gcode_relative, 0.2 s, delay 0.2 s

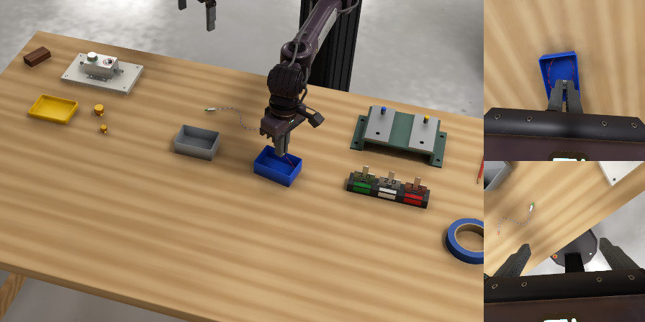R 442 44 232, 0 0 -100, 0 -100 0, 110. L 498 444 89, 1 0 -100, 99 13 1, 5. Camera 1352 1314 1305, -45 -53 -72, -77 64 1

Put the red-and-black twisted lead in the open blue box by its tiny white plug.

T2 G91 G1 X0.9 Y-1.1 Z-12.2 A0.0 B0.0 C1.8 S0.0
